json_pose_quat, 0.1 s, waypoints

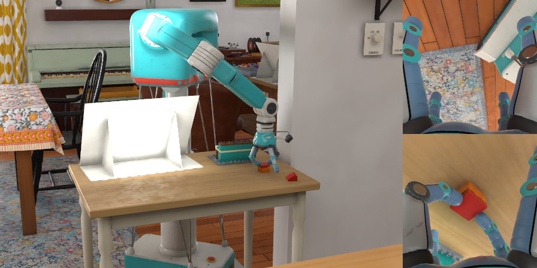R 460 -281 765, 0 -1 -100, -70 -72 1, 26, tips 0 -21 111, 87 0 116, 0 19 111, -80 0 120. L -131 349 475, 7 -3 -100, 97 -22 8, 126, tips 0 73 123, 73 0 123, 0 -73 123, -73 0 123. Base. Camera 941 -2167 1339, -35 91 -23, 93 36 0
{"right": {"position": [0.460, -0.281, 0.765], "rotation": [0.005, 0.927, -0.376, 0.000], "gripper": 0.026, "thumb": [0.000, -0.021, 0.111], "index": [0.087, 0.000, 0.116], "middle": [0.000, 0.019, 0.111], "ring": [-0.080, 0.000, 0.120]}, "left": {"position": [-0.131, 0.349, 0.475], "rotation": [0.034, 0.781, 0.623, 0.018], "gripper": 0.126, "thumb": [0.000, 0.073, 0.123], "index": [0.073, 0.000, 0.123], "middle": [0.000, -0.073, 0.123], "ring": [-0.073, 0.000, 0.123]}, "base": [0.000, 0.000, 0.000]}

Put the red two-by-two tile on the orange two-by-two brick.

{"right": {"rotation": [0.001, 0.928, -0.373, 0.000], "gripper": 0.035, "thumb": [0.000, -0.024, 0.111], "middle": [0.000, 0.024, 0.111]}, "left": {"position": [-0.132, 0.348, 0.475], "rotation": [0.033, 0.782, 0.622, 0.016]}}
